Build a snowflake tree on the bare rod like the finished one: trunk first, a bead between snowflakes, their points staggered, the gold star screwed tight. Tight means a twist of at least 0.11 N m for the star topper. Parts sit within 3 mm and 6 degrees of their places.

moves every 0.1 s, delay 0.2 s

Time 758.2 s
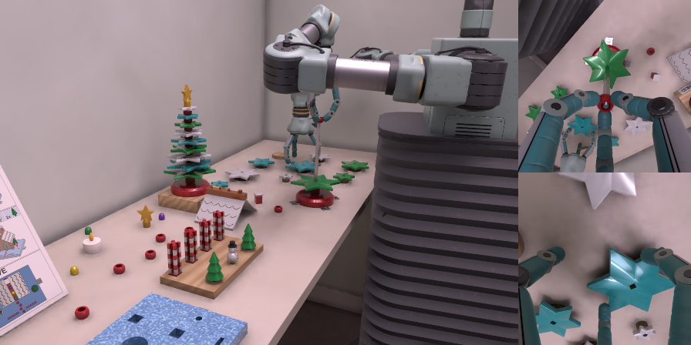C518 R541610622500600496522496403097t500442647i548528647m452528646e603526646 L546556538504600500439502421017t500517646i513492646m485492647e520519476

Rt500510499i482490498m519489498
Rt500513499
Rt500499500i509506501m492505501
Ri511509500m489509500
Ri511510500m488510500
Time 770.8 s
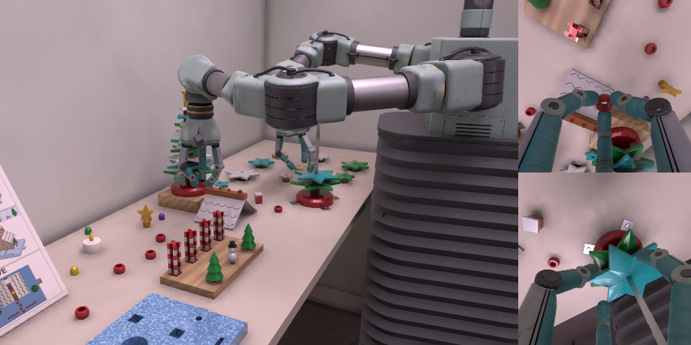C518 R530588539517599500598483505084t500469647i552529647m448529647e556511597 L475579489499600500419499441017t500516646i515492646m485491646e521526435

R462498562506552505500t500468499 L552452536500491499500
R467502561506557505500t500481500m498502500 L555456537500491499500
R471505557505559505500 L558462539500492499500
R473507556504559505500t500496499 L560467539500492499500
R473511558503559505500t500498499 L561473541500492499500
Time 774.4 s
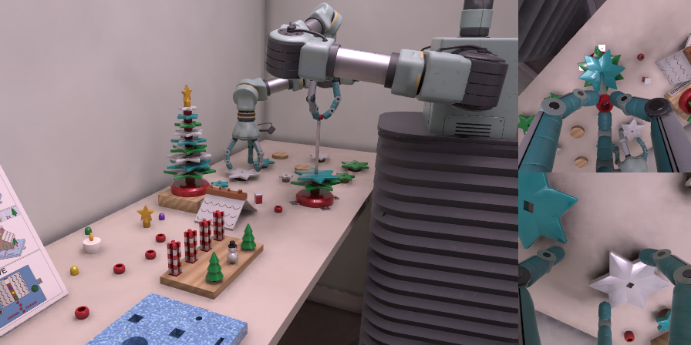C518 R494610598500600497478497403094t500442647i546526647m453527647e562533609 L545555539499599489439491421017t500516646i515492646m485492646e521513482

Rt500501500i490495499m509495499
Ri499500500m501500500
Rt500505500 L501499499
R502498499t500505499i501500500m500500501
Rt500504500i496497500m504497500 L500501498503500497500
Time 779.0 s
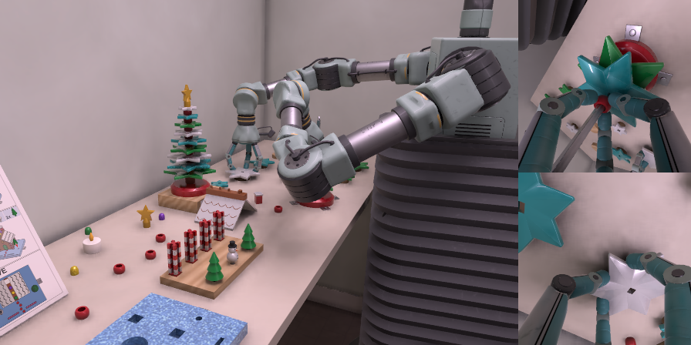C518 R493611598500600497478497403038t500499643i535517646m464518646e562533610 L544591537534586537450550429017t500514646i516491647m485491646e530569452

R509448493500491500500 L500491497t500503500i502499500m498498500
R514441489500485500500 L497486495t500504500i503498499m497498499
R518441485500481499500 L493481492t500509500i506496499m494496499
R521443481500477498500 L489475488t500508500i504497499
R523445479499474498500 L486472484t500506501m497498500
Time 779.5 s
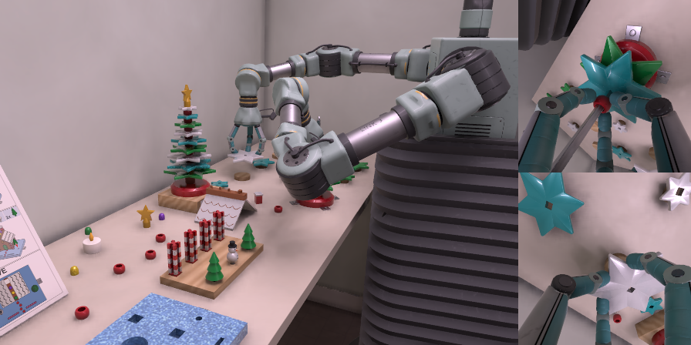C518 R497591595499600497491497400038t500499643i535517646m464518646e565517615 L544587536535586537450550429025t500517646i519490647m481489647e528566451

R526447477499471498500 L477474477498498500500
R528448476499468498500m516496496 L468479470495495500500t500502500
R529449475499466498500t500503498 L457484461492491501500t500501500
R530451474498466498500 L449487455489487502500
R531452473498466498500 L445491452486483503500
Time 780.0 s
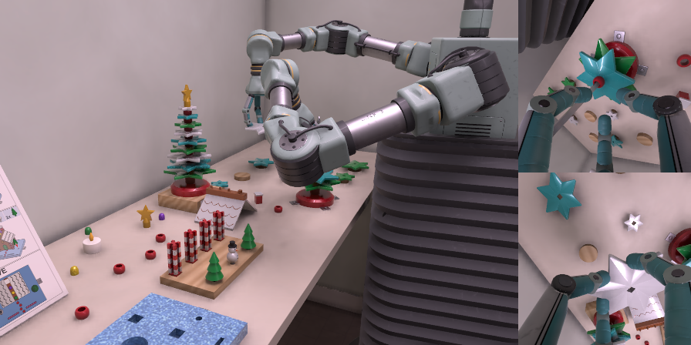C518 R508566585503600497536496407037t500499643i535517646m464518646e571500617 L533577526533588535453547426036t500525646i523487646m477487646e524554442

R532453472497466498500i483496496 L443494452484480504500
R533454471497468498500 L443497452483477505500
R534456471497470498500m517496496 L442499453483476506500e499474486
R535458470498474498500 L442501453484475508500
R536460469498476498500 L443503454485476508500
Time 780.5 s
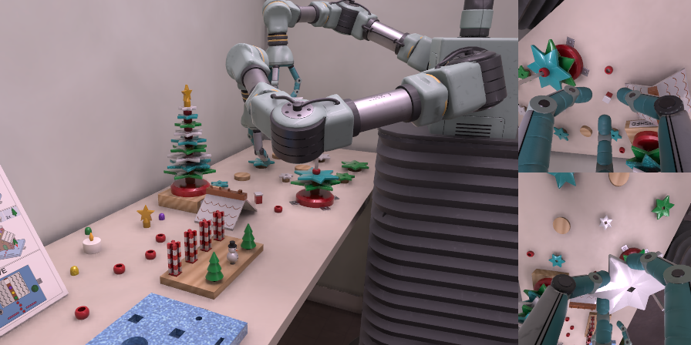C518 R523544573507600497579492439037t500499642i535517646m464518646e577485616 L506574503520596521477526406036t500526646i523487646m477487646e524539429

R538467468498480498500t500502499 L443507454487478508500
R537476468498483499500 L444511455489480508500
R530489475498490499500 L449516460492484508500
R520499483 L457520466494488507500
R511503492 L472521479496493504500e498505507
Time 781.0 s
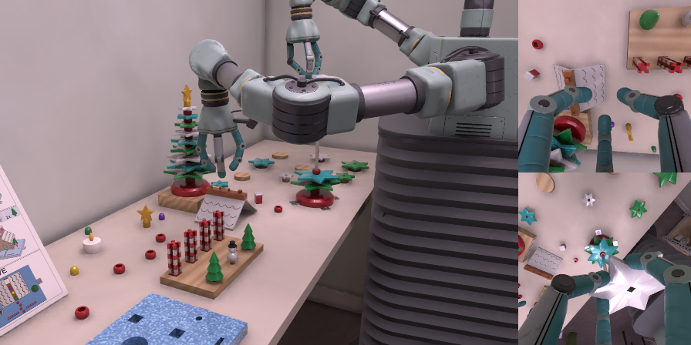C518 R540529558510599497595489470037t500499642i535517646m464518646e580476613 L479578480505600505512504401036t500526646i523487646m477487646e524533426

R505502498 L486519490e499503505
Ri483496496 L496511498e499502504
Le499503504
hold
hold
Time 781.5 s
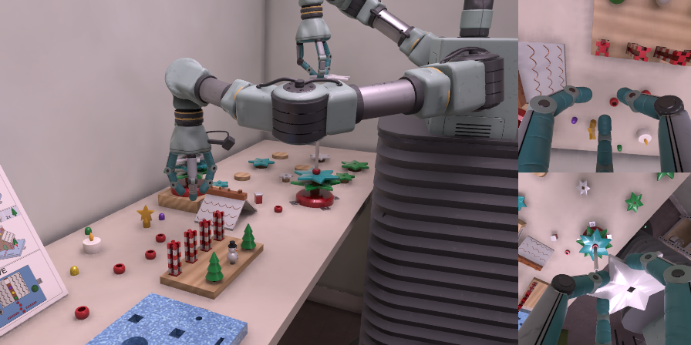C518 R543530555511599497595488472038t500499642i535517646m464518646e580477613 L468586472500600500520500402036t500526646i523487646m477487646e524534427

hold
hold
hold
Ri483497496m517497496 L502499501
R501500501 L503499502
hold
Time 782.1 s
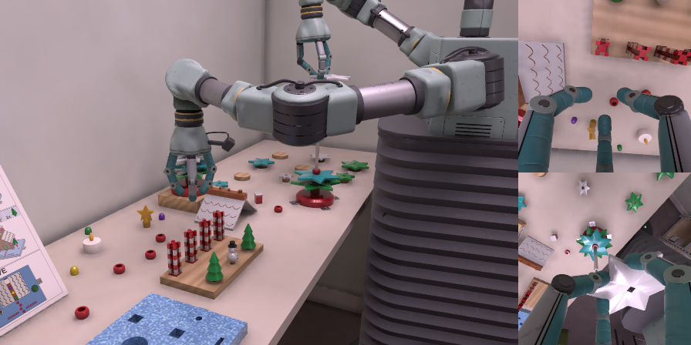C518 R544530555511599496595488472038t500499642i535517646m464518646e580477613 L468586472500600500520500402036t500526646i523487646m477487646e524534427

L502498501
Rt500502499
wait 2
Rm518497496 B501504497
B503515489
Ri482497496 B506529478
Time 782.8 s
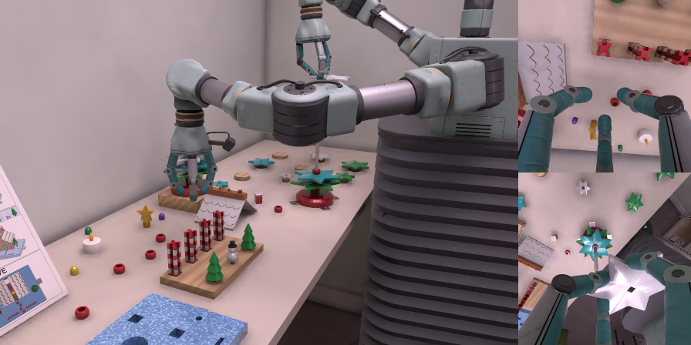C518 R543530556511599496595488472038t500499642i535518646m464518646e580477613 L468586472500600500520500402036t500526646i523487646m477487646e523535427

B509541469
B511548465
B512548465
B510542469
Rt500501500 B507531476
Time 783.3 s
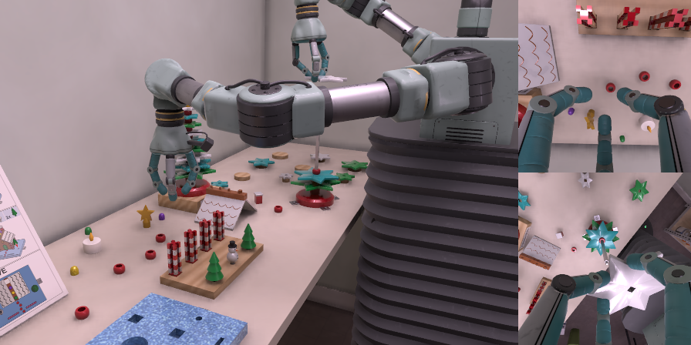C518 R538530545511599496592488462038t500499642i535518646m464518646e581477600 L454587471500600501509501400036t500526646i523487646m477487646e504535421

B503516487
hold
hold
hold
hold
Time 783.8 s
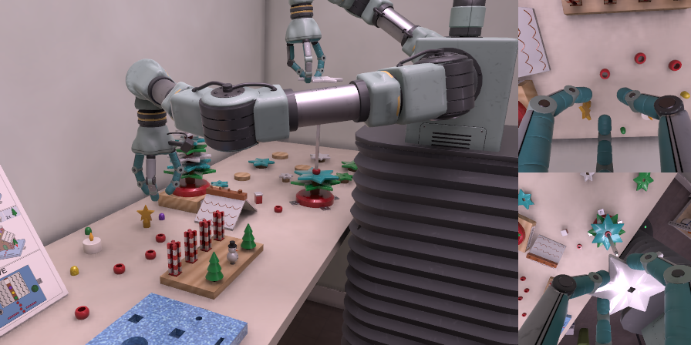C518 R537530544510599495590489457038t500499643i535518646m464518646e582477595 L450586473500600500504500400036t500526646i523487646m477487646e496534420

hold
hold
R502498500
hold
hold
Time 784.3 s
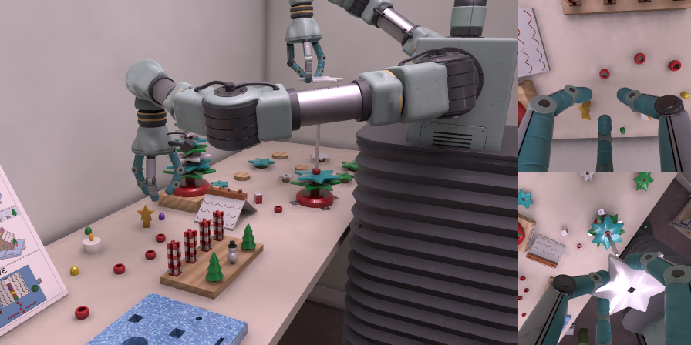C518 R536530543511599495590488457038t500499643i535518646m464518646e581477595 L449587472500600501504500400036t500526646i523487646m477487646e497535419

hold
hold
R501505500
R502512500
R502524501
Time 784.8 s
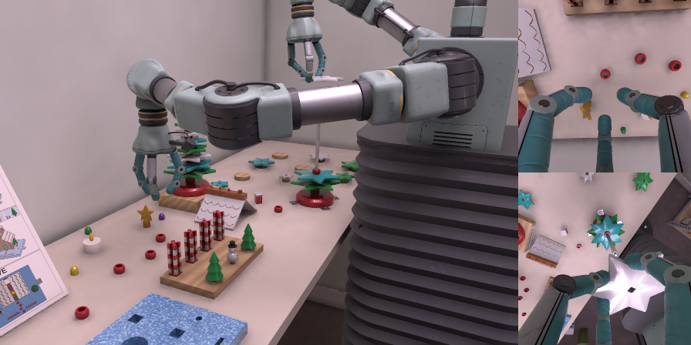C518 R536530543510599495590488457038t500499643i535518646m464518646e581477595 L449586472500600500504500400036t500526646i523487646m477487646e497535420

R503532501
R503533503
R503528503
R501520500
R500513496 L502498500
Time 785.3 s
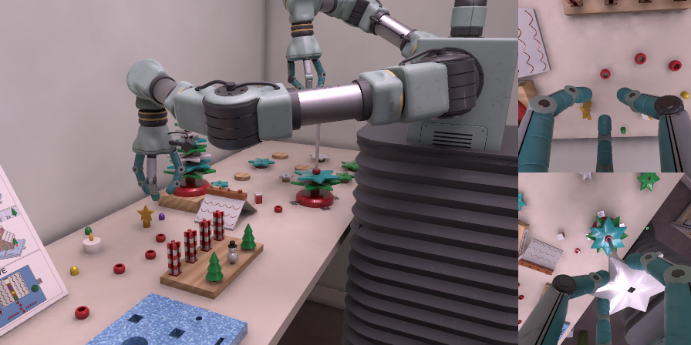C518 R536544544510599495590488457038t500499643i535518646m464518646e579485598 L449586472500600500504500400036t500526646i523487646m477487646e497535420

R500506495
hold
hold
hold
R501504501 L501505500
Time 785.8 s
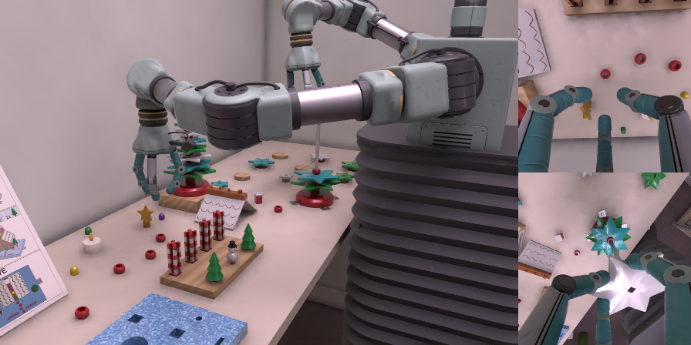C518 R536547543510599495590488457038t500499643i535518646m464518646e577487598 L449586472500600500504500400036t500526646i523487646m477487646e497535420

R501508502501500500500 L501513500
R501511502 L501525499
R501511501 L501533499
R501510500 L502539499
R502508500 L502539500
R502508501 L502536500
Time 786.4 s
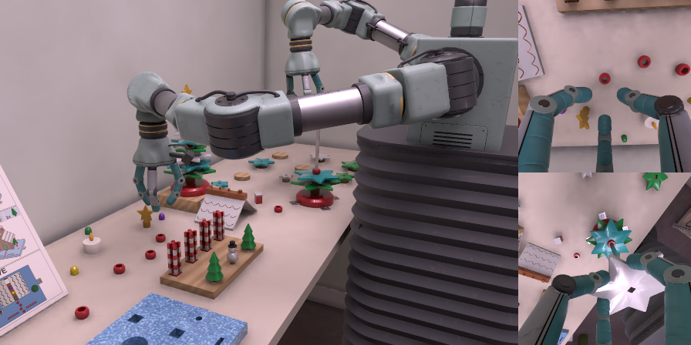C518 R536552543510599496590489457038t500499643i535518646m464518646e576490599 L449597472500600500504500400036t500526646i523487646m477487646e498542420

R502509501m518497495 L501531500
R501510500 L501522500
R501510500 L501514501
R502507500i482497496
L502501500
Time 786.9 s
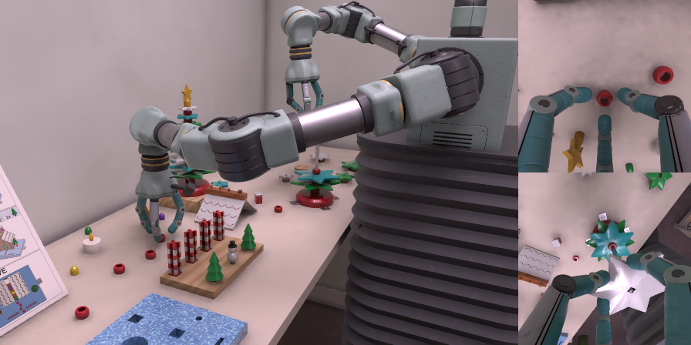C518 R536557543510599496590489457038t500499643i535518646m464518646e575493599 L449612472500600500505500400036t500526646i523487646m477487646e499549422

Rm518497496
hold
hold
R501506501499500499500 Lt500496500i497501500m503502500
R501515501499500497500 Lt500495500i496502500m504502500
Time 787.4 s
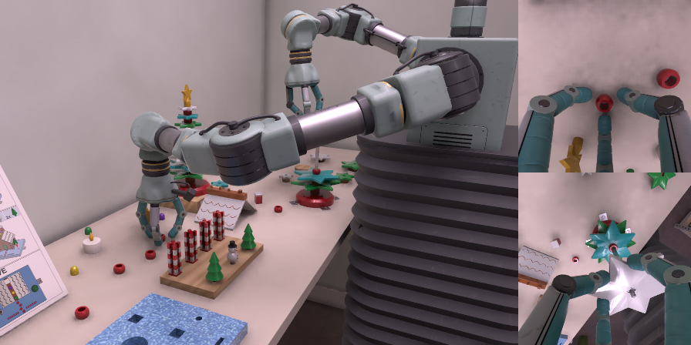C518 R536558543510599496590489457038t500499643i535518646m464518646e575494600 L449613472500600500504500400036t500526646i523487646m477487646e499550421

R501529501498500496500 Lt500495500m504502500
R501538501498500496500i482495496 Lt500495500i496502500m504502500
R501545501i483496496 Lt500495500i496502500m504502500
R501546501499500499500i482495496 Lt500495500i496502500m504502500
R501545501m518498496 Lt500495500i496502500m504502500
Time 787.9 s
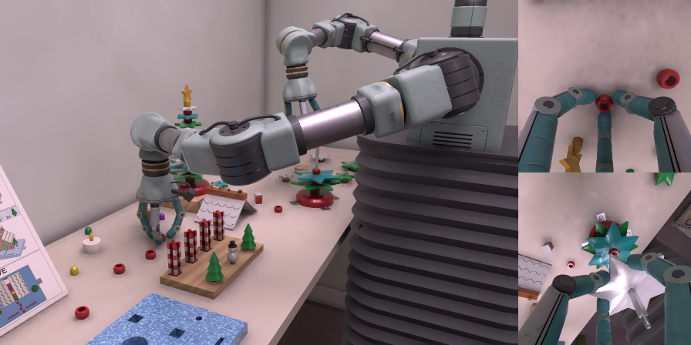C518 R536572543516598493589483457038t500499643i535519646m464518646e572503600 L449613472500600500504500400023t500518647i518490646m482490646e499550422

R501542501 Lt500495500i496502500m504503500
R501533500i482495495 Lt500498499i497502499m503502499
R501523500 Lt500495497i493504496m507504496
R502511501 Lt500492495i489507493m511507493
Ri483495496 Lm511506494
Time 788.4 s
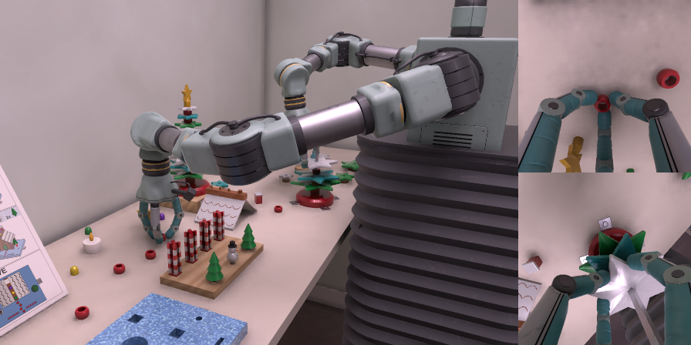C518 R536590543516598493589482457038t500499643i535519646m464519646e569515601 L449613472500600500504500400018t500515647i516491647m485491647e499550421

Li490506495
Ri482495496m519498496 Lm510505495
Li490505495
Ri487496497m513496498 L501496501
R501498500t500501500i495499499m505499499 L502488501
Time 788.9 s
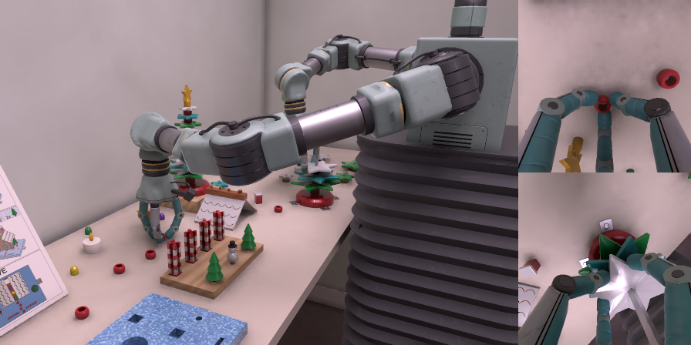C518 R536591543516598493589483457038t500499643i535519646m464519646e569516601 L449613472500600500504500400017t500515646i515491646m485492646e499550421

R501496501t500499500i501500500m499500500 L504476502
R500493501t500497500i502501500m499502500 L514463508500502501500
R500490501t500496500i503502500m498502500 L525455516499505500500
R499485501t500495500i503502500m497502500 L539450525499509500500
R498480502t500477502i510506500m490507500 L548449531500513499500
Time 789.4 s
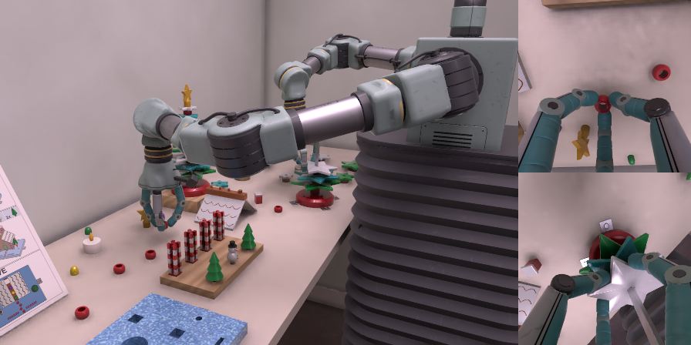C518 R535590544516598493589483457043t500497643i537520646m461520646e569515601 L453602475499600500502500400017t500515646i515491646m485492646e498544419

R497478508t500463503i516510500m484511500 L554450535500516500500
R498480516t500459503i521513500m479514500 L557453537500518499500
R507485531501503500500t500461501i523514500m477514500 L559455538500521499500
R519490546502507501500t500470500i519512500m483511500 L559457539500523499500
R532496557502512501500t500469499 L560458540500524499500
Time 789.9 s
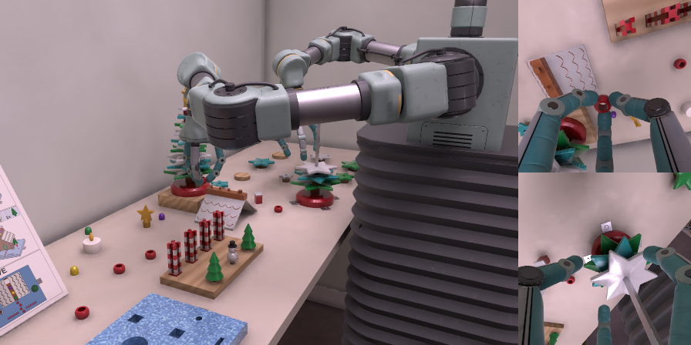C518 R534581549516599493588483457110t500450647i559534647m439535647e573509603 L477580491499600500476500403017t500515646i515491646m485491646e496533424

R540500562503515502500t500480501 L561459540499525499500
R545505563503517502500t500489500 L562461540500525500500
R546507562504519503500t500495500 L562463540500524500500
R547509561504521503500t500498499e572508523 L562466540500523499500e508480555
R547510560504522503500e572509517 L562468540500521499500e513481559
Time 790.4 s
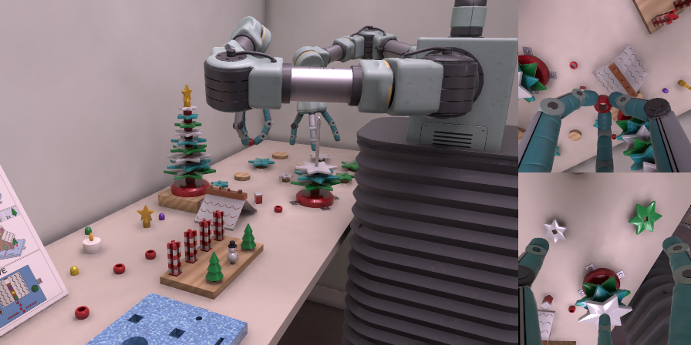C518 R551582578511599494576488436142t500420647i571541647m429541647e603510620 L505561511499600500440499420017t500515646i515491646m485491646e495520443

R547512559503522502500 L563473540500519499500e516484560
R547514558503522502500 L563476540500517499500
R547516557503520502500 L561484538500514499500
R546519555502517502500 L555490534501511500500
R541523549502513502500 L541497525
